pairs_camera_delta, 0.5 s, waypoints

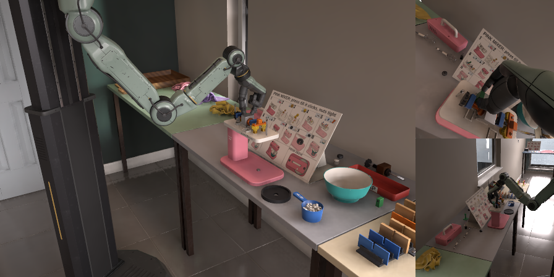R 173 -113 1582, -10 94 32, 87 -7 49, 11, tips 20 35 148, 21 75 150, 8 54 76, -13 52 67. Base. Camera 1549, -3 -92 -39

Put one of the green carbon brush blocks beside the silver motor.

position x=+0 y=+0 z=+0 grip=+5 thumb thumb_x=+0 thumb_y=-3 thumb_z=+0 index index_x=-1 index_y=+2 index_z=+0 middle middle_x=+0 middle_y=+0 middle_z=+1 ring ring_x=+0 ring_y=+0 ring_z=+1 | base forward=+0 left=+0 turn_left=+0.0
